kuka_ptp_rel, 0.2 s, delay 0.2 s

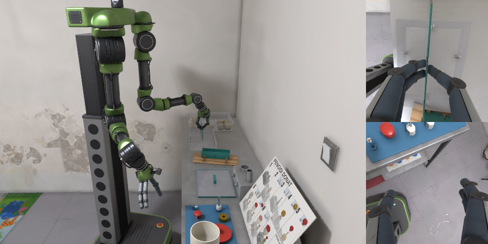R joints 55 -17 109 32 -100 38, 321 -438 918, 32 -28 -91, -16 -96 24, 126, tips 0 -75 146, 12 74 147, -12 74 147. L joints 32 -8 102 5 -60 153, 398 447 914, -14 16 -98, 98 19 -11, 0, tips 0 7 145, 12 -8 146, -12 -7 146. Torso joints 786. Base. Camera 693 -1421 1672, -21 91 -36, 98 22 -1

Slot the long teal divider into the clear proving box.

L: PTP_REL {A1 0.47, A2 -1.30, A3 0.85, A4 0.99, A5 1.95, A6 -0.70}
